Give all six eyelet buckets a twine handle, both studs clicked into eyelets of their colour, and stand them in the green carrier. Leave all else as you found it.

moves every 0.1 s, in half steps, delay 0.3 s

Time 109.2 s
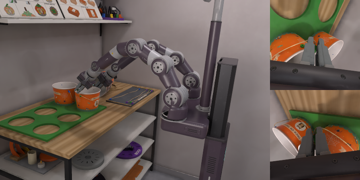C517 R433630667436575516568565467010e527549642 L415619615442575530427435520010e502541567

L510546506
L508546507
L505534506
L502520508
L500510509
L500506509
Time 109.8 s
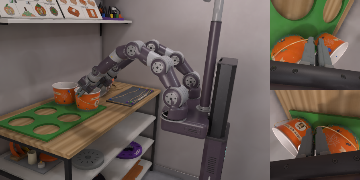C517 R433630667436575516568565467010e527549642 L416627617441575531427435519010e500545569

L500506509
R500498496 L503502510
R498496492 L505496511
R496496488 L508494512
R496496487 L509494513
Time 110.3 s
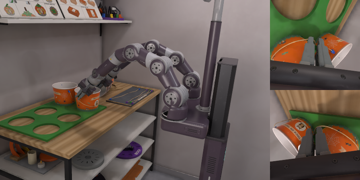C517 R433630667436575516568565467010e527549642 L416631619442575531427435520010e499548571

R498498487
hold
hold
hold
R501498493 L506498504
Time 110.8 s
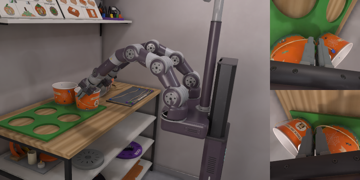C517 R433630667436575517568565467010e527549642 L416631620441575530427435519010e500549571

R503498501 L504498500
R503498501 L504498498
R503498501
L501498497
hold
